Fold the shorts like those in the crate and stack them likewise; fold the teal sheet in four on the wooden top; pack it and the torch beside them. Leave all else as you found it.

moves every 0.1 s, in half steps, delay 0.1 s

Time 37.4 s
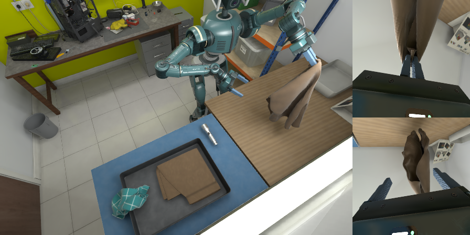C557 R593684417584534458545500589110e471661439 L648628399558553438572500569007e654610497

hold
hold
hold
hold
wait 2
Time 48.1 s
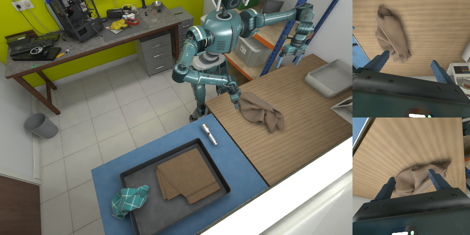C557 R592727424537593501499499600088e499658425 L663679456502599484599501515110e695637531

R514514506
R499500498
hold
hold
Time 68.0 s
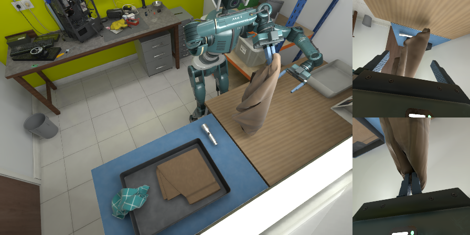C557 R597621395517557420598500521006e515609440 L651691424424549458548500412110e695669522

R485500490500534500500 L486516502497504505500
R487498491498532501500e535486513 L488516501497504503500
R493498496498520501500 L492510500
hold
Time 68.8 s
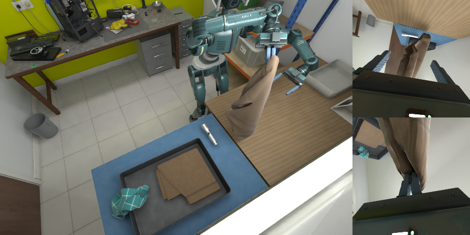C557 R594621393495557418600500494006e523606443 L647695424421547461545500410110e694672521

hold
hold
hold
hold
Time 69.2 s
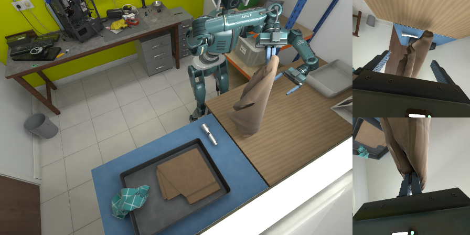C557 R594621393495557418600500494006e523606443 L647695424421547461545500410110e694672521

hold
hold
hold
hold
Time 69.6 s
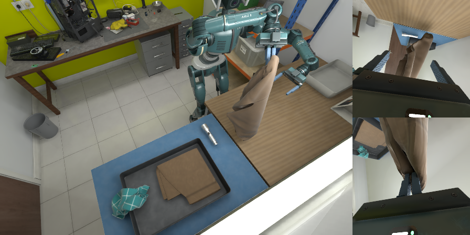C557 R594621393495557418600500494006e523606443 L647695424421547461545500410110e694672521

hold
hold
hold
hold
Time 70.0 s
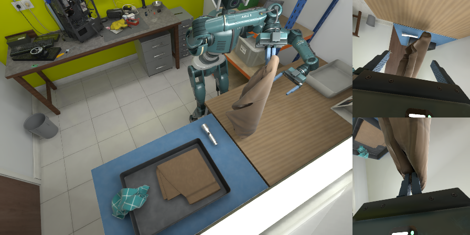C557 R594621393495557418600500494006e523606443 L647695424421547461545500410110e694672521

hold
hold
hold
hold
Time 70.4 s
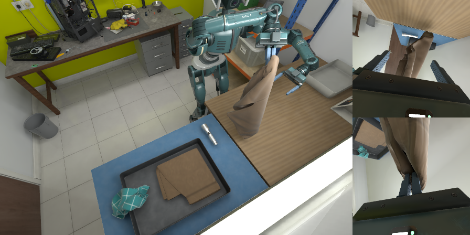C557 R594621393495557418600500494006e523606443 L647695424421547461545500410110e694672521

hold
hold
hold
hold
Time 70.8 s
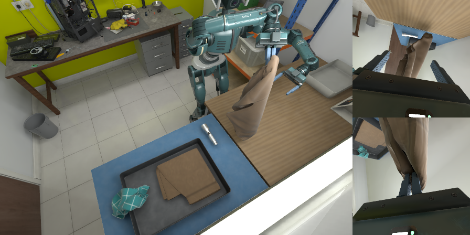C557 R594621393495557418600500494006e523606443 L647695424421547461545500410110e694672521

hold
hold
hold
hold
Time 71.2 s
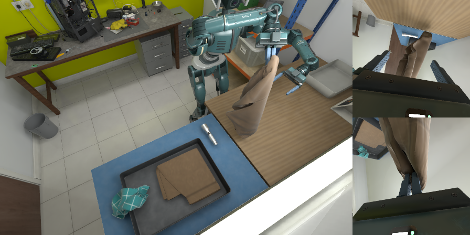C557 R594621393495557418600500494006e523606443 L647695424421547461545500410110e694672521

hold
hold
hold
hold
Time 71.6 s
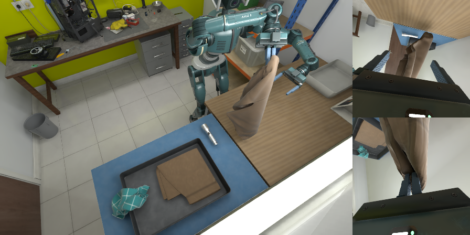C557 R594621393495557418600500494006e523606443 L647695424421547461545500410110e694672521

hold
hold
hold
hold
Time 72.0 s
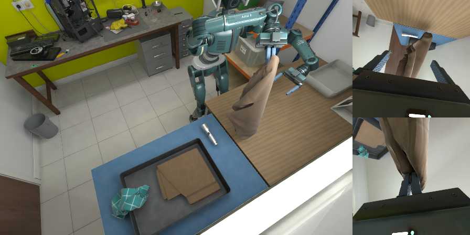C557 R594621393495557418600500494006e523606443 L647695424421547461545500410110e694672521

hold
hold
hold
hold
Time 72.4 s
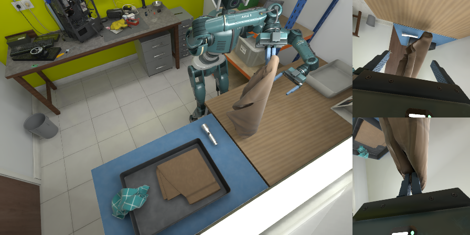C557 R594621393495557418600500494006e523606443 L647695424421547461545500410110e694672521

hold
hold
hold
hold
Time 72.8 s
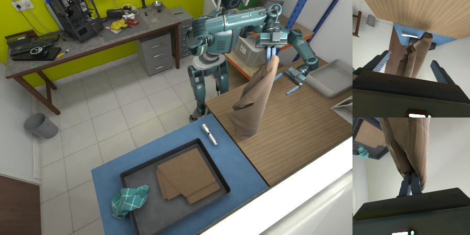C557 R594621393495557418600500494006e523606443 L647695424421547461545500410110e694672521

hold
hold
hold
hold
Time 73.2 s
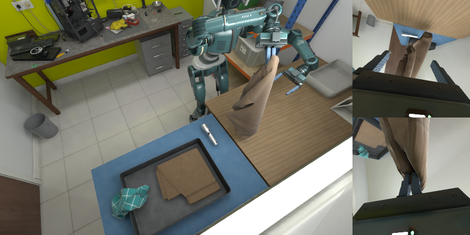C557 R594621393495557418600500494006e523606443 L647695424421547461545500410110e694672521

hold
hold
hold
hold
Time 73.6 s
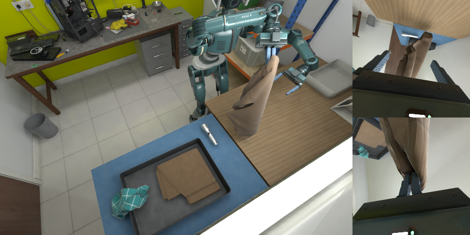C557 R594621393495557418600500494006e523606443 L647695424421547461545500410110e694672521

hold
hold
hold
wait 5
R501498496 L479502498501488502500
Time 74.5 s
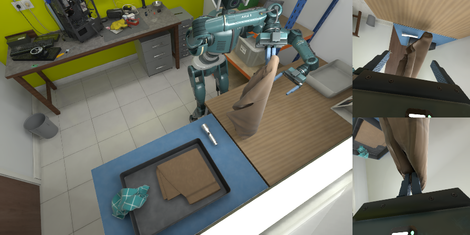C557 R594621393495557418600500494006e523606443 L647695424421547461545500410110e694672521

R502498493 L455502496499478502500
R504500491498502501500 L447502496499472502500
R504498491 L449500495499472502500
R504498491 L449502495499472502500
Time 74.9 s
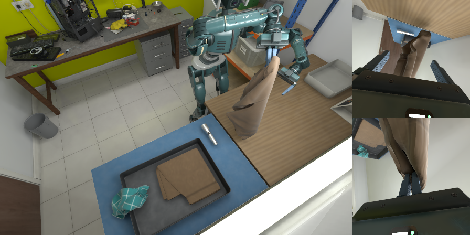C557 R595621391494557418600501493006e524606442 L638696423428545448558500419110e696672525

R502498491498500499500 L449502495497472503500e505470503
R502500493 L451502495497472503500
R502500493 L453500496499472502500
R502500493 L462502498499478502500e496442478
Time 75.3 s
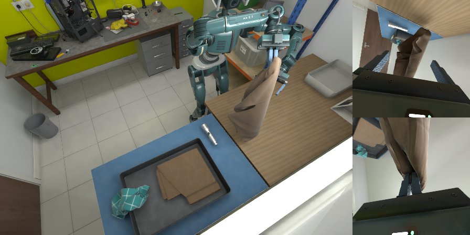C557 R595621389495556418600500494006e525607442 L627696422439543433574499433110e697666526

R501498496 L469500500499484502500
R501498498 L469502502501488502500
R503498497498500501500 L473500499501486502496
R502498493 L472502495499478502500
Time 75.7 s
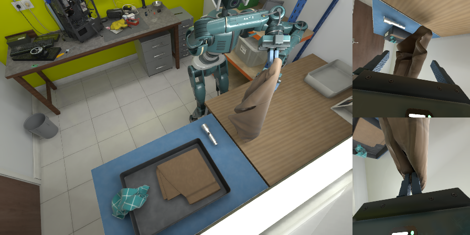C557 R596621388495556418600500493006e525607442 L620696423447542426581500441110e696659522

R502498493 L467500492494470502494
R502498493496500499500 L462498492492466502500
R504498493 L462496492492466502496
R504498491 L463496494494466502500
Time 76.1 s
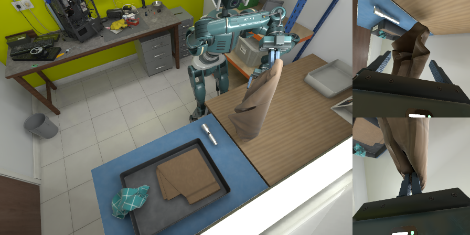C557 R596621387495555417600500494006e526607441 L612696421463538415591500460098e691677517

R504498491498500501500 L461496494494466502495e447550444
R502498491 L460498497494466502500
R502498493496502501500 L458500497494466502496
R504498493 L460500497494468502500
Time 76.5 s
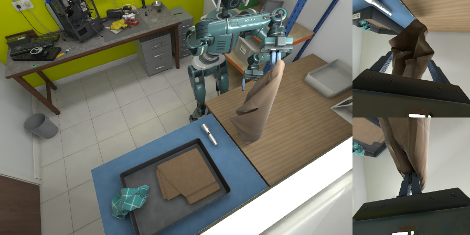C557 R597621384494554416600500494006e527608441 L604695420484534407599500483089e680689506

R504498493 L462500498496468501500
R502498493498500499500 L475500499498478501500
L488500501498490501500
hold
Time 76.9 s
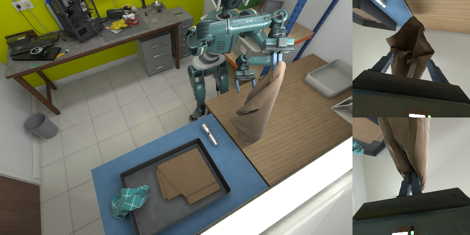C557 R598621383494553415600500493006e528608441 L597695420502531405600500502088e665696496

hold
hold
hold
R498498501
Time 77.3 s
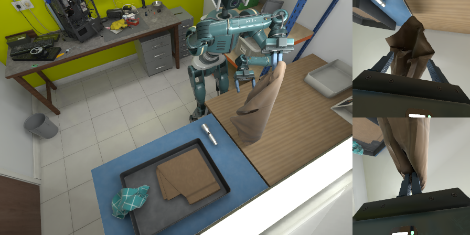C557 R598621383494553415600500493006e528608441 L597695420502531405600501503088e665696495

hold
R499498502
R499498502
hold
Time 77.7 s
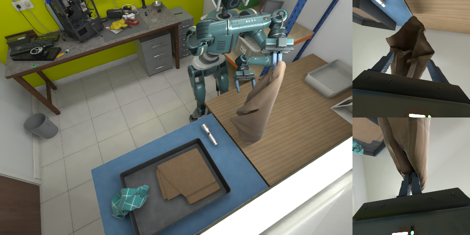C557 R598621383494553415600500493006e528608441 L597695420502531405600501502088e665696495

hold
R500498500
hold
hold
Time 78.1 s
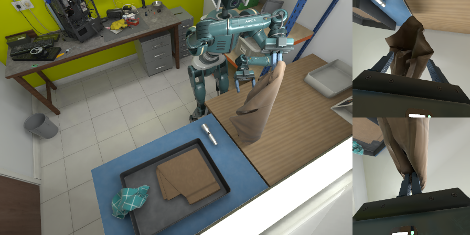C557 R597621383494553415600500493006e528608441 L597695420502531405600501502088e665696495

hold
hold
hold
hold
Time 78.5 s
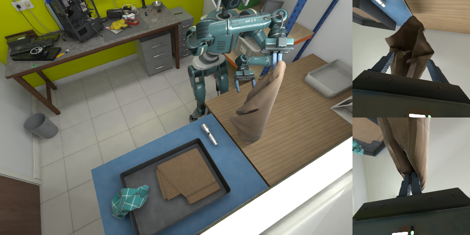C557 R597621383494553415600500493006e528608441 L597695420502531405600501502088e665696495

hold
hold
hold
hold
hold
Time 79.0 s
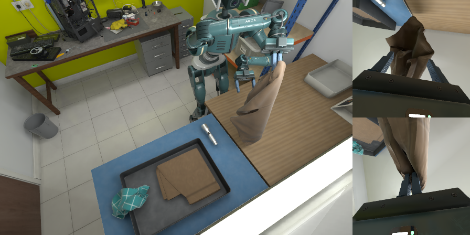C557 R597621383494553415600500493006e528608441 L597695420502531405600501502088e665696495

hold
hold
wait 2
L499488482498492499489
L496476462496482499478
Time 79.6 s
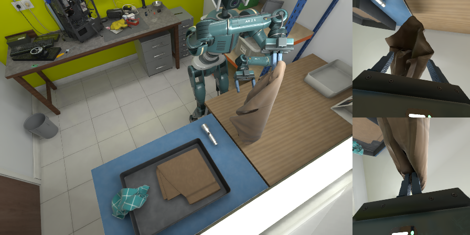C557 R597621383494553415600500493006e528608441 L597695420502531405600501502088e665696495

L496470454494478500500e449484458
R498498501500500500500 L496470455494478500478e452480461
L497472457494478500500
L497474457494480500500
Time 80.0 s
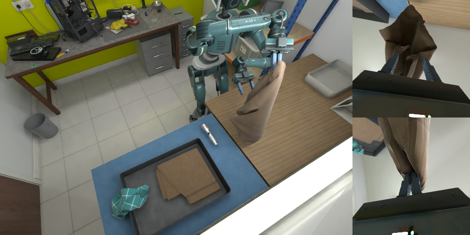C557 R597621383494553415600500493006e528608441 L596689411516527405599500517059e656693488

L501484465498486499500
L507496473500492500500
L508504477500496500500
L508504475
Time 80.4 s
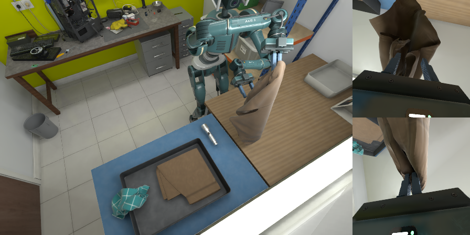C557 R597621383494553416600500493006e528608441 L596686403527525407596500528055e649691483

L508504475500498500500
L508504477500496500500
L508504477500496500500
L508502477500496500500e496490493
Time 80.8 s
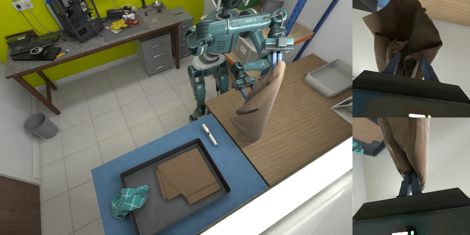C557 R597621383494553416600500493006e528608441 L598687398529525407595500530055e647691483

L505502486
hold
L500500500
hold
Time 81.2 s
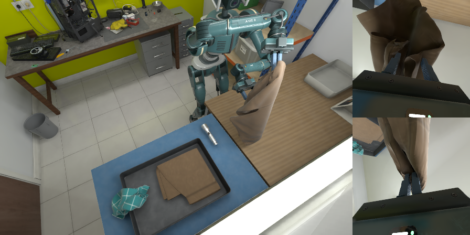C557 R597621383494553416600500493006e528608441 L599688395531525408595500532055e646690482

hold
hold
hold
hold
hold
